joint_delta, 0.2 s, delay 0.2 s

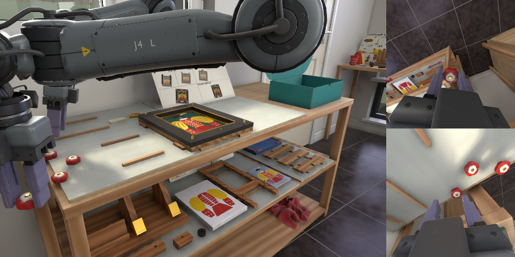R joints 33 16 -57 71 -54 -50 -91, 484 -54 81, 19 12 -97, -27 96 7, 51. L joints -9 1 -7 99 37 -90 62, 367 252 90, 0 0 -100, 100 3 0, 33. Torso joints 626. Base. Camera 106 572 326, 2 -93 -36, -100 -2 -1

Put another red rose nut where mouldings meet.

R552472402428567567331500 L503497529499490498481489 B500500500
